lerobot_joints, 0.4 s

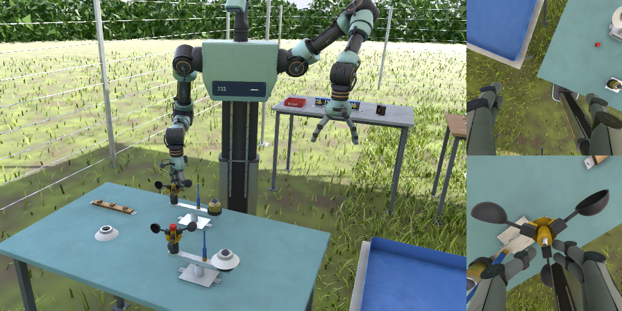R joints -31 7 127 8 -98 147, 236 -250 156, -6 3 -100, -80 -60 3, 24, tips 0 -21 146, 12 20 147, -12 22 147. L joints -21 136 122 121 -49 119, 411 362 452, 0 0 -100, 0 -100 0, 126, tips 0 75 145, 12 -74 147, -12 -74 147. Torso joints 929. Base. Camera 1724 59 885, -93 -4 -36, -5 100 2
{"right_j1.pos": -31.0, "right_j2.pos": 7.2, "right_j3.pos": 126.5, "right_j4.pos": 8.1, "right_j5.pos": -98.3, "right_j6.pos": 147.4, "right_grip.pos": 19, "right_thumb_x.pos": 0.0, "right_thumb_y.pos": -20.8, "right_thumb_z.pos": 145.7, "right_index_x.pos": 11.5, "right_index_y.pos": 19.9, "right_index_z.pos": 146.5, "right_middle_x.pos": -11.5, "right_middle_y.pos": 21.5, "right_middle_z.pos": 146.7, "left_j1.pos": -21.1, "left_j2.pos": 136.4, "left_j3.pos": 121.8, "left_j4.pos": 120.9, "left_j5.pos": -48.6, "left_j6.pos": 119.0, "left_grip.pos": 100, "left_thumb_x.pos": 0.0, "left_thumb_y.pos": 75.1, "left_thumb_z.pos": 145.4, "left_index_x.pos": 11.5, "left_index_y.pos": -74.1, "left_index_z.pos": 146.5, "left_middle_x.pos": -11.5, "left_middle_y.pos": -74.1, "left_middle_z.pos": 146.5, "t1.pos": 928.9, "forward.pos": 0.0, "left.pos": 0.0, "turn_left.pos": 0.0}

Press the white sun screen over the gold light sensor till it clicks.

{"right_j1.pos": -31.1, "right_j2.pos": 7.7, "right_j3.pos": 128.6, "right_j4.pos": 8.6, "right_j5.pos": -100.2, "right_j6.pos": 148.0, "right_grip.pos": 19, "right_thumb_x.pos": 0.0, "right_thumb_y.pos": -21.0, "right_thumb_z.pos": 145.7, "right_index_x.pos": 11.5, "right_index_y.pos": 19.7, "right_index_z.pos": 146.6, "right_middle_x.pos": -11.5, "right_middle_y.pos": 20.4, "right_middle_z.pos": 146.7, "left_j1.pos": -21.1, "left_j2.pos": 136.4, "left_j3.pos": 121.8, "left_j4.pos": 120.9, "left_j5.pos": -48.6, "left_j6.pos": 119.0, "left_grip.pos": 100, "left_thumb_x.pos": 0.0, "left_thumb_y.pos": 75.2, "left_thumb_z.pos": 145.4, "left_index_x.pos": 11.5, "left_index_y.pos": -74.1, "left_index_z.pos": 146.5, "left_middle_x.pos": -11.5, "left_middle_y.pos": -74.1, "left_middle_z.pos": 146.5, "t1.pos": 929.0, "forward.pos": 0.0, "left.pos": 0.1, "turn_left.pos": 0.0}
